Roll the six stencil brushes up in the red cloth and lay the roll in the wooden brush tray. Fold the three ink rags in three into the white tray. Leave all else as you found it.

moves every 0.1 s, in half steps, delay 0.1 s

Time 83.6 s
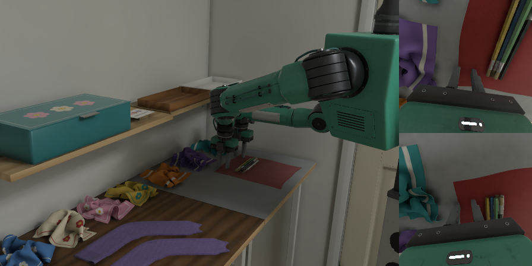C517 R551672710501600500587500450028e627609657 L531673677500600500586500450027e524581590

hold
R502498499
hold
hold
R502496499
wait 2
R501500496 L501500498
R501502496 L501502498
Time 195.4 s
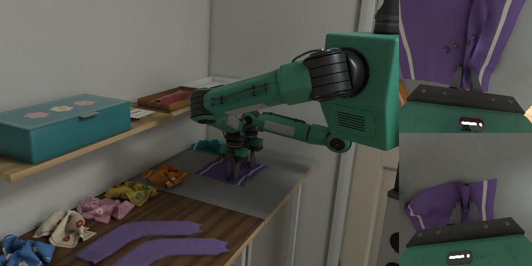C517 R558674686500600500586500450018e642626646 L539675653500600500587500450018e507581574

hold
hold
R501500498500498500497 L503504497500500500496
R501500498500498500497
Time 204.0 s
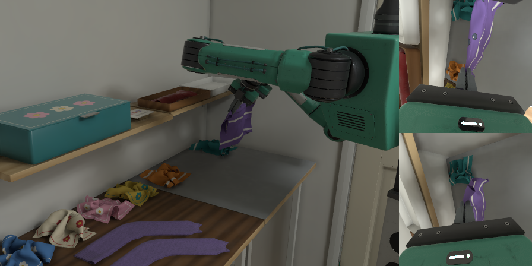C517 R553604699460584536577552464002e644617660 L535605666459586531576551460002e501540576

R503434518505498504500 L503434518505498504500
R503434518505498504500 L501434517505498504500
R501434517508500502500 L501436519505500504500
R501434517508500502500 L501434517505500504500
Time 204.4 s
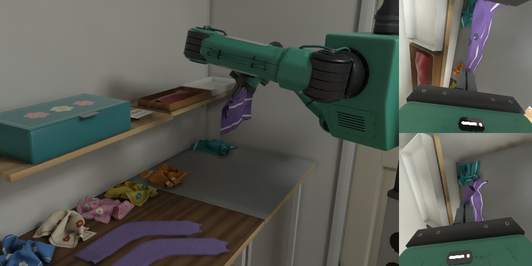C517 R554592703458582539576555466002e641612664 L535593670456584533575554462002e503534577

R502434520508498502500 L501434517505500504500
R502436520508498502500e482466518 L503434518507500504500e514468508
R503436518507500504500 L503434518506500506500e514466508
R502434515507500504500 L503434518505500506500e514470508
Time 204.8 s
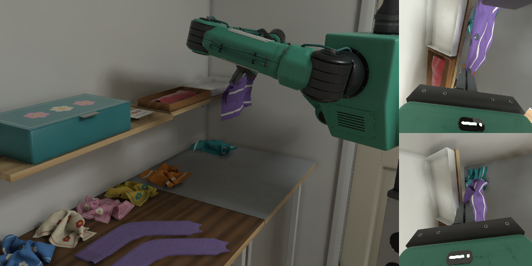C517 R554576708456579543575559470002e637603670 L536577675454580537573559465002e506525579

R501434517508500502500 L501436517505498504500e514476508
R501434517506498502500 L501434517505498504500e515474507
R503434518506498502500 L501434517505500504500e517472507
R503434518508500502500 L503434518505500504500e517472507
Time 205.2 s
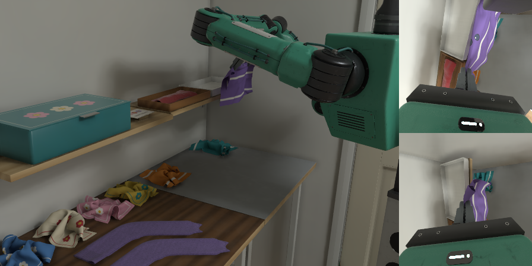C517 R554562712455576547575561474002e634594674 L536563679451578540572562467002e509518580

R503434518507500504500 L503434518505500504500e518474510
R502434515507498504500 L504436516505500504500e518476510
R502442515508498502500 L500442513505498504500e517478507
R500450513506500502500 L500450513505498504500
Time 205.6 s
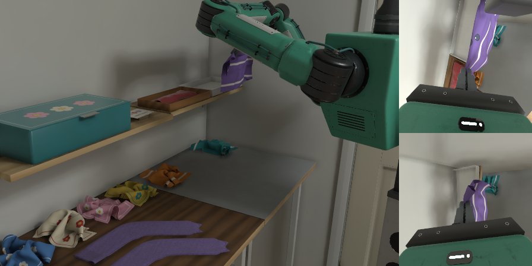C517 R554549717453572550574564478002e632585678 L536549683449575542570564470002e513512581

R500464506504500501500 L502462509
R501476502 L501476504
R502488501 L500488500502500501500
R501494498
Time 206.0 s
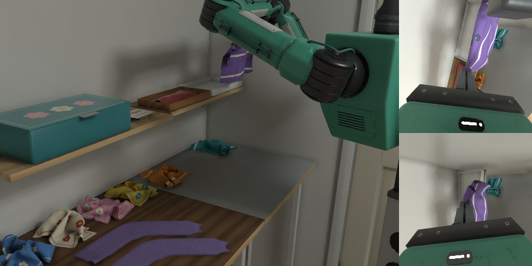C517 R555543718452571551574564479002e631581680 L537544685448574543570566471002e515510582

hold
hold
hold
hold
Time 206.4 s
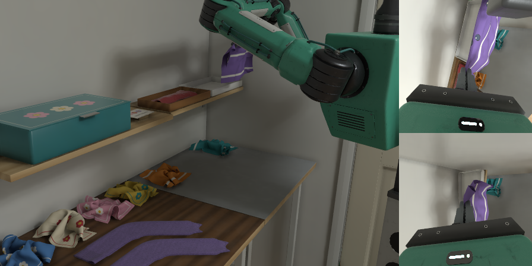C517 R554543718452571551573564479002e631581680 L536544685448574543570566471002e515510582

R502498494 L500498494
hold
hold
hold
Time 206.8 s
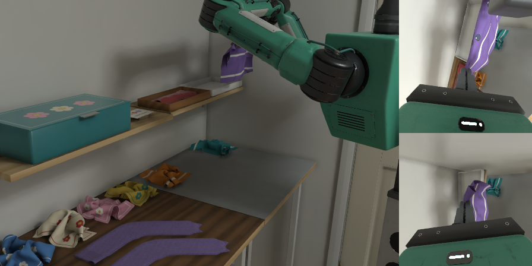C517 R555543718452571551573564479002e631581679 L536544684448574543570566471002e514510582

hold
hold
hold
hold
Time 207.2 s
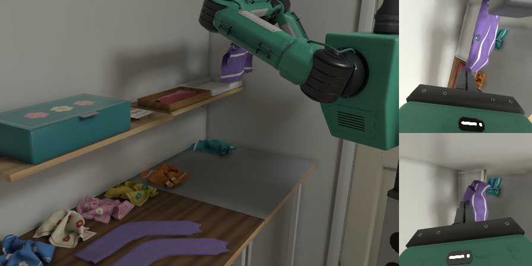C517 R555543718452571551573564479002e631581679 L536544685448574543570566471002e514510582

R498498501 L498498501
R493500508 L493500508
R488502517 L488502517
R484502526 L484502526
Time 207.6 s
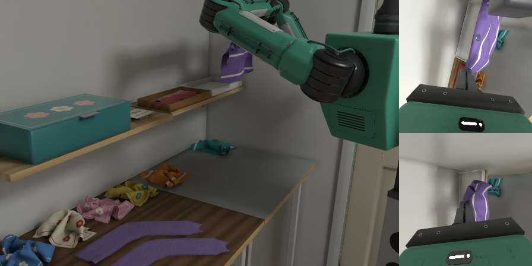C517 R553544720452572551574564479002e631580680 L535544687448574543570566471002e515511583

R479504533 L479504535
R478506537 L478504539
R476504539 L476504539
R476504537 L476506537e519510520
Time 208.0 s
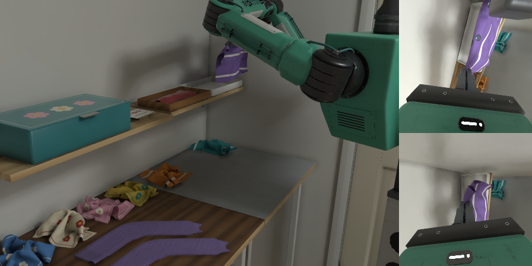C517 R548545729452572551574564478002e630577680 L530545696448574543570565471002e518514587

R479510529 L478510531
R482514524 L480512523
R484518518 L482520518502500501500
R486522512502500501500 L484524512
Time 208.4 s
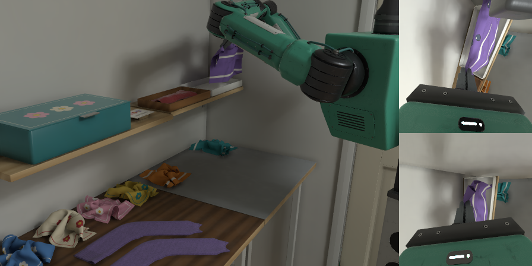C517 R544549736452572551573564478002e629576680 L525549702448574543570566471002e521516591

R486526506 L487526509
R488528505 L488526507
R488526507 L488526505
R488524507 L488524507
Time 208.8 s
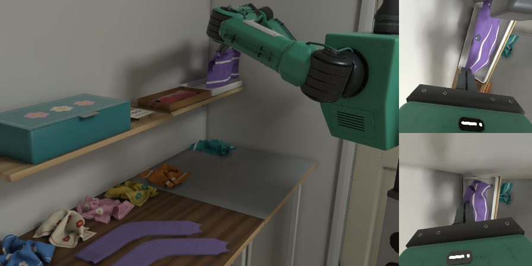C517 R540555738452571551573565479002e629578679 L522555705448574543570566472002e520520592

R486520506 L486522506
R484518506 L484518506
R484514506 L484514506
R484514506 L484514506
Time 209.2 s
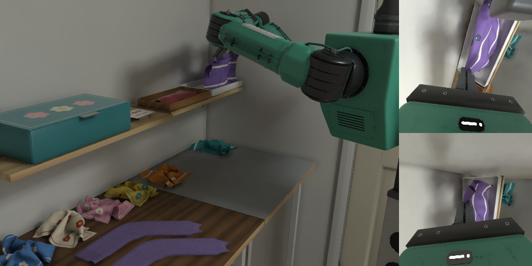C517 R537560740452571551573564479002e628579679 L519560707448574543570566472002e520523592

R483512507 L484514506
R483514507 L484514506
R484514506 L481514507
R484516506 L481516507
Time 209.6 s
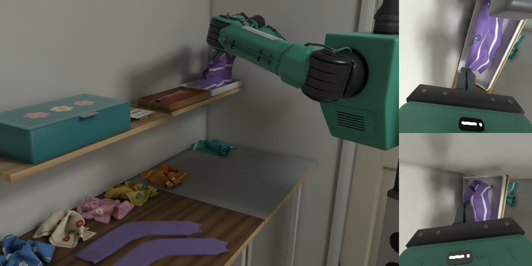C517 R533564742452571551573565479002e626578678 L515564709448574543570566472002e521526594

R483516507 L481518507
R483516509 L481518507
R481516509 L481516507e510512509
R481518507 L483516507
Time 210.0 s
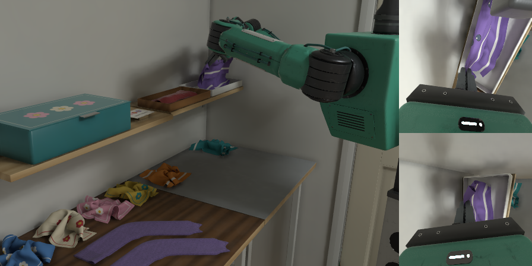C517 R529568745452571551573565479002e624577677 L510568712448574543570566472002e521529595

R483518507 L483516507
R483516507 L483518507
R483516507 L481518509
R481516507 L481518507
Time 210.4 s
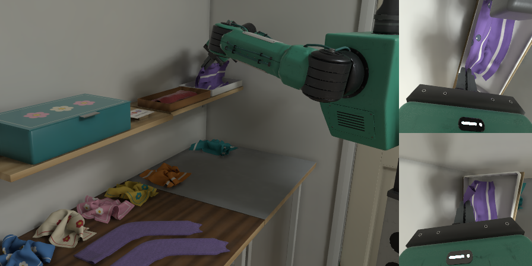C517 R524572747452571551573565479002e622576676 L506572714448574543570566472002e523532597

R481516507 L481516507
R481516507 L481518507
R483518507 L481518507
R483518507 L483516507
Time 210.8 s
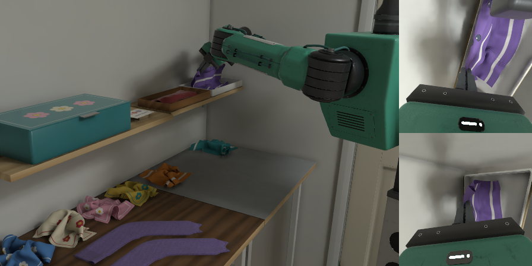C517 R520576749452571551573565479002e619574675 L502576716448574543570566472002e524534598

R486514506 L486514506
R488510505 L487512502501500502500
R491508502 L491508502
R496504499 L496504499
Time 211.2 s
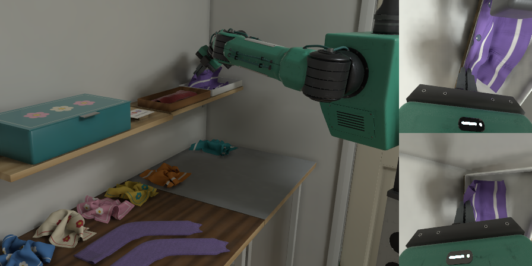C517 R517580752452571551573565479002e616571673 L499580719448573544569566472002e526538600

R501500498 L499500498
hold
hold
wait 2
R504498495 L504498495
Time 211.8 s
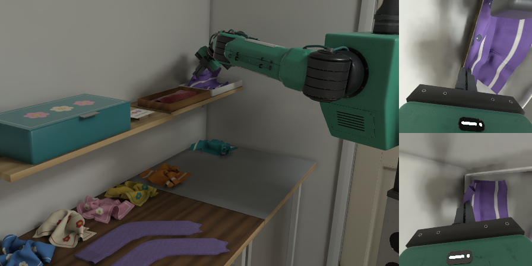C517 R517580752452571551573565479002e616571673 L498580719448573544569567472002e527538600

R506498494 L507498492
R511498491 L512498489
R516498488502498501500 L514498488
R521500486 L519500485
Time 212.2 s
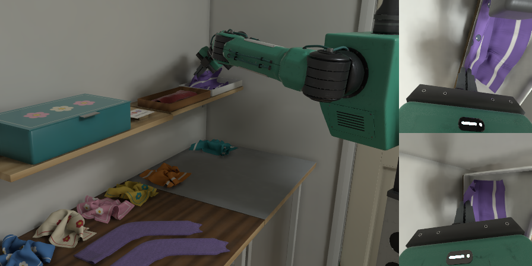C517 R518580751452571552573565479002e617573673 L500581718448573544569567472002e526538599

R521500486 L522500484
R519502485499500502500 L521502486
R519504485e509524497 L519504485502500501500e497496497
R519506487e509524492 L517506484
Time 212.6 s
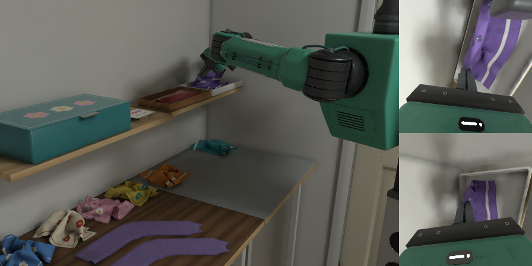C517 R522581748451570552573566480002e621579674 L504581715447573544569567472002e523537598

R516508488502498501500e509520497 L517508486
R514508490 L514510488499500502500
R514512490501500502500 L514512490
R513510491 L513512491
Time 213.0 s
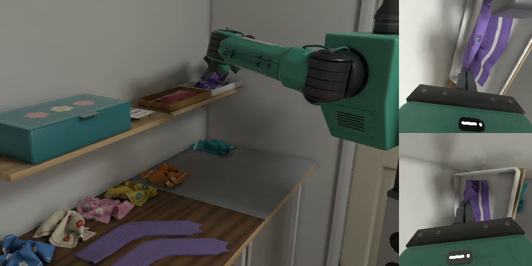C517 R526583746450570552572566481002e624585674 L507584713446572544568568472002e521536596

R513512491 L511512491502500501500
R509512492 L509512492
R506512494 L506514494501500502500
R504514495501498502500 L504514495
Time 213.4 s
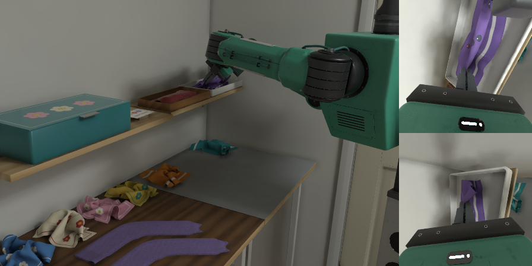C517 R528587745450569552572567481002e627589673 L510587712446571545568568473002e520537595

R504514495 L504512495
R504512495 L506510495
R504508495 L504510495502498501500
R503506497 L504506495
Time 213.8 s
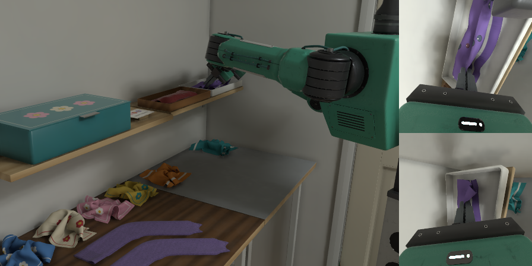C517 R528590745449568552571568482002e629592673 L510590712445571545567569473002e520539596

R503502497 L502502494
L501500496
R501498496
R501498498
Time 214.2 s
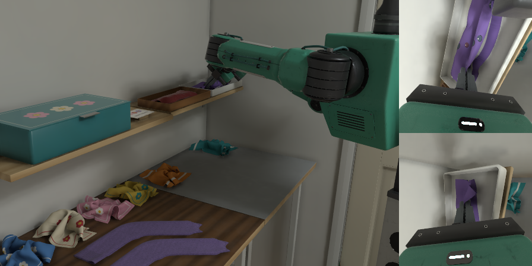C517 R529591744449568552571568482002e630593672 L511591712445570545567569474002e520540596

hold
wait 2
R504496495
R504494495501502498500 L504496495499502498500
R508494494497502495500 L509494492497502495500
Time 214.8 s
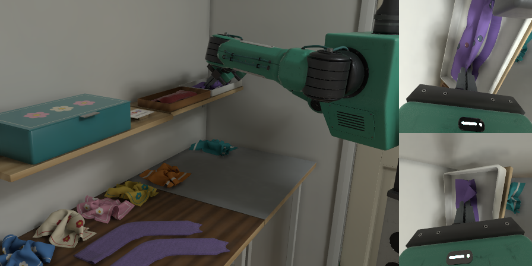C517 R529591744449569552572567481002e630593672 L511591711446571545568569473002e520540595

R511494491496502493500 L511492491495502494500
R514494490495504490500 L512494489494502492500
R514496490495506490500 L514496490493502488500
R511500491493504489500 L511500491493502488500
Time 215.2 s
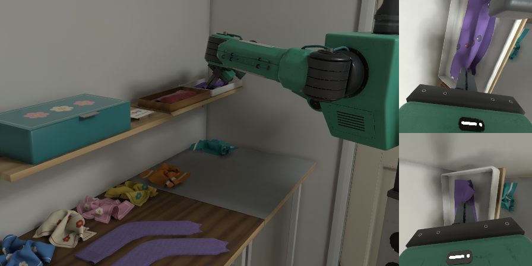C517 R532590743455574551575562477002e629591673 L514590710451576543572563469002e519539595

R511502491495504490500 L509502490495502490500
R509500492496502493500 L509502492496500493500
R504500493497502495500 L506502494497500495500
hold
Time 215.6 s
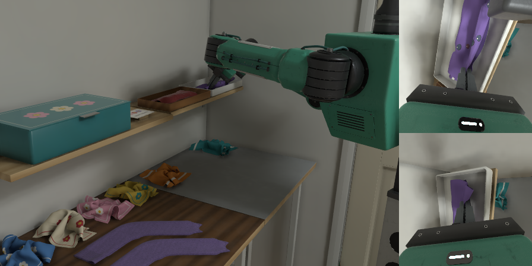C517 R533591742461578549578556473002e628589673 L515591709456580540575557467002e519540595

hold
hold
R501498498500498500510 L501498498500500500510
R501498498501498498512 L501498498500500500512
R502498499499500498500
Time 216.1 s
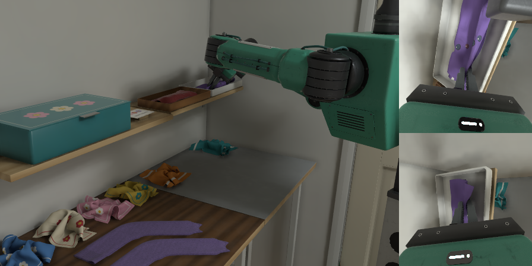C517 R533591742461578549579556473014e627589673 L515591709457581540575557467014e519540595

R501498496498500499506 L501496496500500500506
R501498496
hold
hold
hold
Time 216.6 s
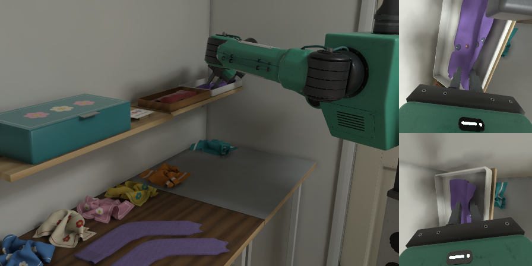C517 R533591742461579548579555473020e627589673 L515591709457581540575557466020e519540595

R503496497 L501496496
R504492495 L502492494
R504486493 L504488493
R507482492 L507484492
R509480490 L510480488
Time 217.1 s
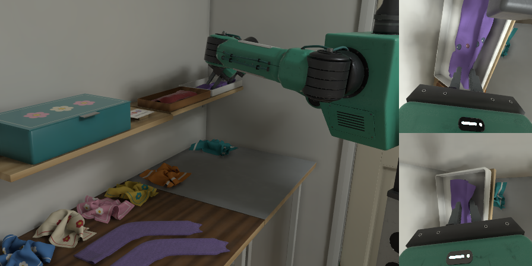C517 R534590741462579548579555473020e628588674 L516590709457581540575557466020e519539595

R510478488 L510478486
R513474485 L513474485
R516470482 L516470482e499480498
R520466477 L520466477498500499500
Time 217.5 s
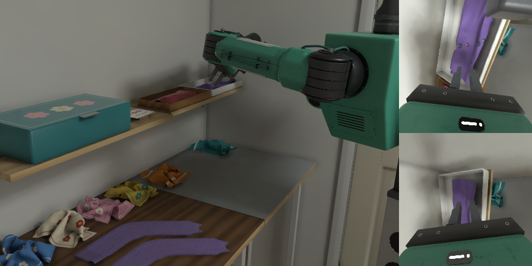C517 R536585739461579548579555473020e628588674 L518585706457581540575557467020e518537593

R523464472498500499500 L521464471
R524462468 L524462468
R525462466498500501500 L527462466
R525462466 L526460464
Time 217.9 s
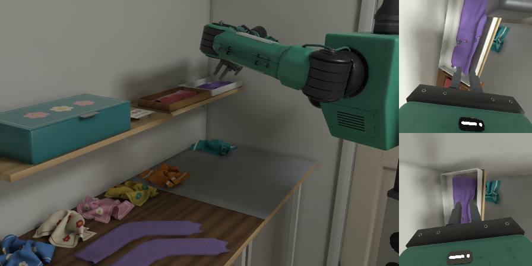C517 R542576732461579547579555472020e631589675 L524576699457581539575557466020e515530589

R524462468 L527462466
R524464470 L524466470
R520470475498500501500 L520470475
R514478481 L514478481498500499500
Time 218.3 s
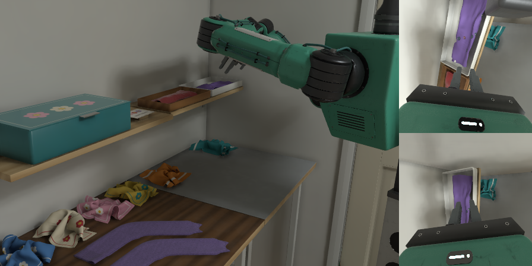C517 R547569726461579546578555472020e632589676 L529569693457581539575557466020e513525586

R508486486 L508486488
R504492493 L504492493
hold
hold
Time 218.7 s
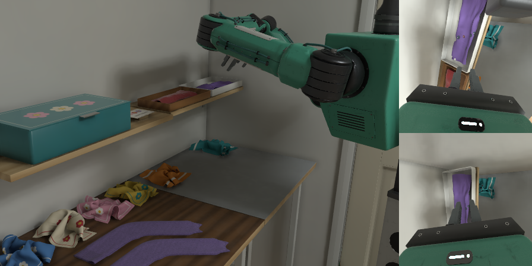C517 R548567725461580546578555472020e632589676 L530567692457581539575556465020e512524586

hold
L506508494502498499500e501502502
L512520489503496497503
L518534482504494493500
L523550478507492490505
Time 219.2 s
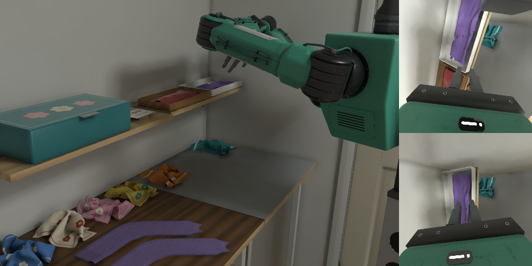C517 R548567725461580546578555471020e632589676 L532570691457582539577555468023e511526585

L531564474508490486500
L536574471510490482503
L535578475512488481500e484548491
L528578483512486481504e489550495
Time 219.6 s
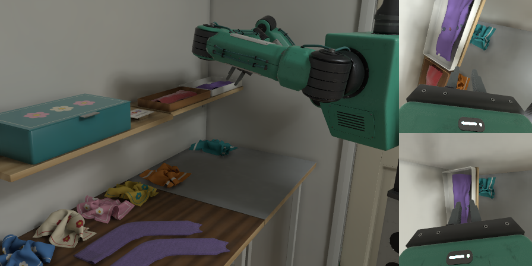C517 R548567725461580546578555471020e632589676 L538585685464583542585548478030e507536583

L525578495513484479500
L517580505513484477503
L510582514515482477500
L506582521516482476503
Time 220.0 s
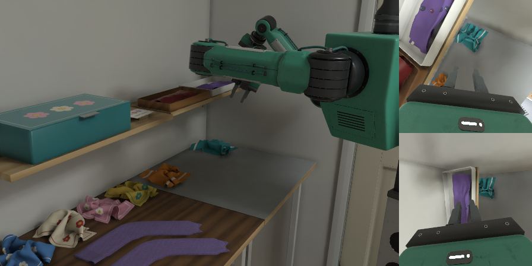C517 R548567725461580546578555472020e632589676 L543601685471584546593536491037e506546582

L508582523516482474500e507572498
L506580521516482476504e509570497
L506578521516482476500e510566495
L504578522515482477500
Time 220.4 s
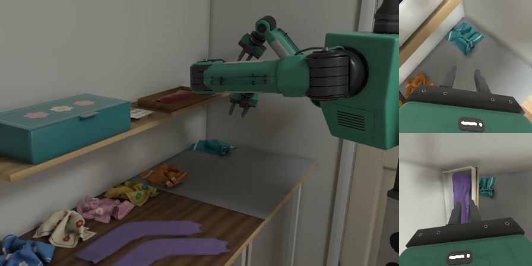C517 R548567725461580546578555472020e632589676 L544622691481583552598516510044e508565581

L501574523514486481500
L499568525510490486500
L492560525507494492500
L490554526
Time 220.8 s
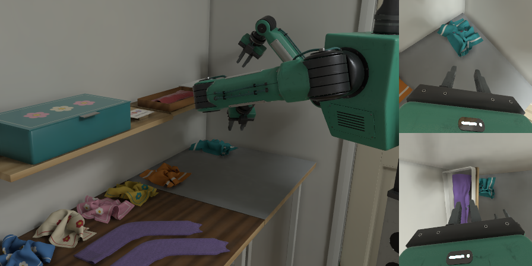C517 R548567725461580546578555471020e632589676 L544636696486581558598503520044e511575581

L488552526e532524520
L486550527e533518523
L486550527
L486550527
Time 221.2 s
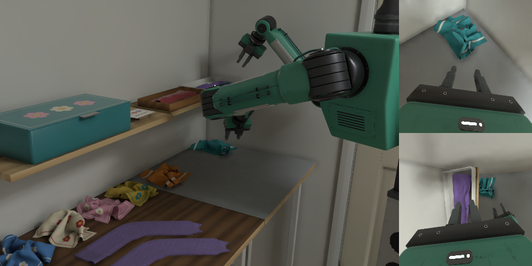C517 R548567725461580546578555471020e632589676 L541649703487580558598501521044e517581585

L487544523
L488536517
L493524510
L496514507
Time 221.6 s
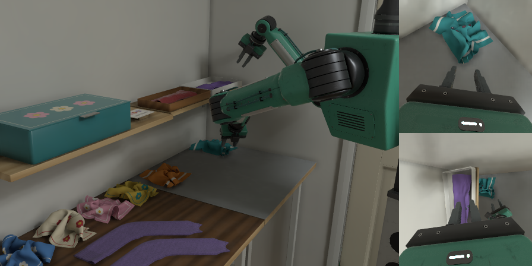C517 R548567725461580546578555471020e632589676 L538660709487580558598501521044e526586589

L497504503
L501500498
hold
L501498496
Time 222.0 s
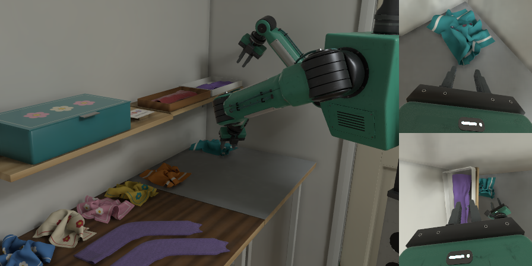C517 R548567725461580546578555471020e632589676 L537661710487580559598501521044e527587590

hold
L501500498
L499502502
L499506504
L496510505
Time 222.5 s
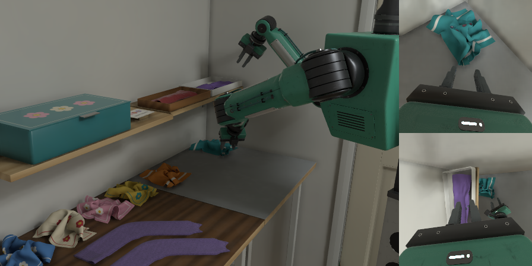C517 R548567725461580546578555471020e632589676 L537662711487580559598501520044e528587590

L495514509
L497516511501500498500
L497518511
L495516511
